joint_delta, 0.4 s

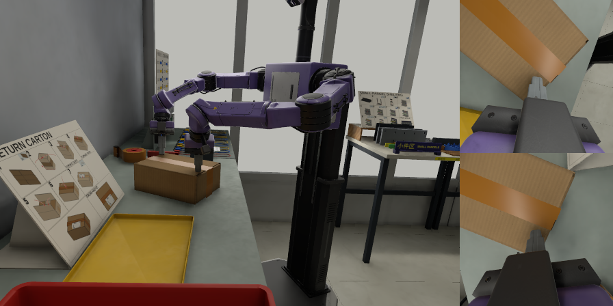R joints 87 35 78 78 -58 -69 -17, 598 -119 121, 9 33 -94, 96 -26 0, 0. L joints 73 41 96 91 -60 -88 -33, 516 107 120, -9 -33 -94, -96 27 0, 0. Torso joints 823. Base. Camera 825 1063 438, -39 -88 -25, -92 39 5

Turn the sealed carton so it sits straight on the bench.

R496580498615456513539500 L498469498451503500482500 T501 B500500500
